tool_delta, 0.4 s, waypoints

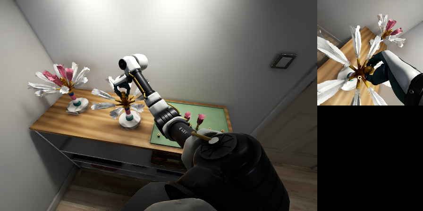R -199 499 570, 0 100 0, -99 0 14, 21, tips 15 29 124, 24 65 126, 6 66 125, -10 40 64, -21 39 57. Base. Head -46 46. Camera 1552, 0 72 69, 100 0 0

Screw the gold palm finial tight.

R501501500500501599485t501509497i499494498m500495498r500500495l501500497 B500500500
